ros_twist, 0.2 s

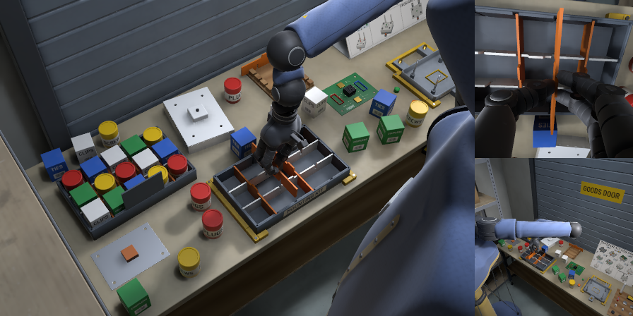R 491 -348 111, 3 7 -100, 38 92 8, 0, tips 0 -8 175, 15 12 178, -15 12 178. Base. Camera 125 452 1268, 32 -52 -79, -85 -52 0

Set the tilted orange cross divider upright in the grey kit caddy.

twist: {linear: {x: 0.000, y: 0.004, z: -0.013}, angular: {x: 0.00, y: 0.00, z: 0.00}}
gripper: {position: 0.001}
thumb: {thumb_x: 0.000, thumb_y: 0.000, thumb_z: 0.000}
index: {index_x: 0.000, index_y: 0.000, index_z: 0.000}
middle: {middle_x: 0.000, middle_y: 0.000, middle_z: 0.000}
cmd_vel: {linear: {x: 0.000, y: 0.000}, angular: {z: 0.00}}
